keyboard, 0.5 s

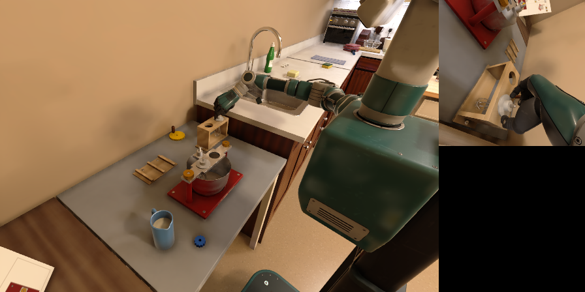R 36 494 954, -36 88 31, -66 0 -75, 26, tips 15 18 124, 15 75 125, 6 43 74, -10 40 66, -21 39 60. Base. Camera 627, 4 58 81, 100 -7 0

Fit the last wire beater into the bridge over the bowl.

> x6 thumb 0 4 0 index 0 -6 0
